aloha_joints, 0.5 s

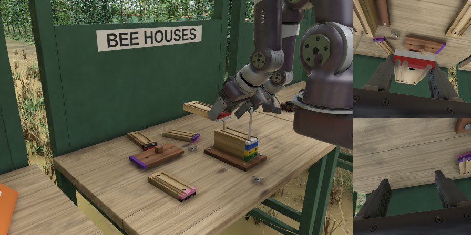R joints 0 43 36 102 -1 -40 0, 507 -189 114, 64 1 -77, -1 100 0, 76. L joints -16 13 38 136 14 -45 2, 374 136 221, 62 -1 -79, 2 100 0, 57. Torso joints 819. Base. Camera -160 808 514, 69 -64 -34, -68 -73 0
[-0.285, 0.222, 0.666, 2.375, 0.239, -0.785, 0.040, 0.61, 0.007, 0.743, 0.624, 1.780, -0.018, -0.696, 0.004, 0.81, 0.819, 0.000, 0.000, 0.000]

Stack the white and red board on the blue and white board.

[-0.760, 0.269, 0.505, 2.263, 0.832, -0.596, -0.126, 0.50, 0.007, 0.745, 0.624, 1.778, -0.019, -0.697, 0.005, 0.81, 0.820, 0.000, 0.000, 0.000]
